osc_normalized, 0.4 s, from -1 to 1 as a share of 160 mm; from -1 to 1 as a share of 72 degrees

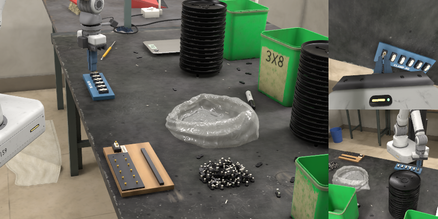R 204 444 809, 0 -1 -100, 86 -51 1, 4. Camera 919 -1003 1385, -27 87 -42, 95 31 3

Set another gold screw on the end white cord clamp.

[-0.003, -0.003, -0.016, 0.000, 0.000, 0.000, 1.00]
